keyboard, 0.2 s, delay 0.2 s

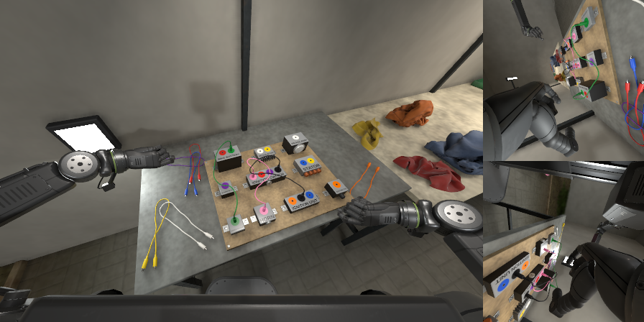R 311 456 211, -42 50 76, -88 0 -48, 31, tips 12 9 91, 13 70 92, 5 36 62, -8 34 56, -18 33 50. L -260 401 362, 14 50 85, -99 0 16, 32, tips 13 -9 91, 13 -69 91, 5 -37 62, -9 -34 55, -18 -33 49. Base. Head 0 50. Camera 620, 0 77 64, 100 0 0

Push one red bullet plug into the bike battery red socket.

R> a1 L> a1 x1 B -1 8 -4.3
